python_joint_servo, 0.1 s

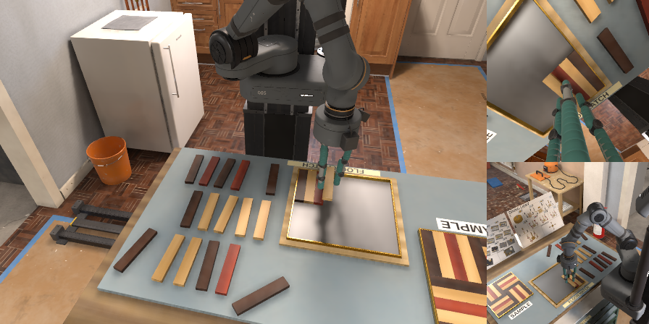R joints 38 -93 34 114 -10 37 49, 380 179 60, 0 -1 -100, -5 -100 1, 35. Torso joints 822. Base. Camera 1062 117 667, -75 -17 -64, -19 98 -4
arm.servo_j([0.668, -1.624, 0.601, 1.997, -0.177, 0.645, 0.851])
arm.gripper.move(0.035)
torso.move(0.822)
base.move(0.000, 0.000, 0.000)

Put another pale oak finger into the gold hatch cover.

arm.servo_j([0.660, -1.626, 0.611, 1.988, -0.174, 0.633, 0.860])
arm.gripper.move(0.025)
